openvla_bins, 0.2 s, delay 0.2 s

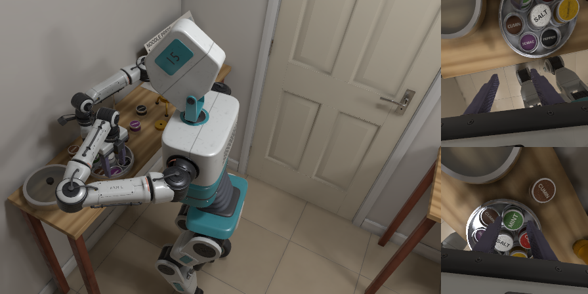R -530 16 1637, -9 69 72, -29 -71 64, 54. L -404 79 1516, -9 69 72, 51 -58 63, 70. Base. Camera 1305, 9 -69 -72

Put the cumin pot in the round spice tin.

144 103 149 127 137 137 139 111 119 138 128 130 130 139 128 128 128
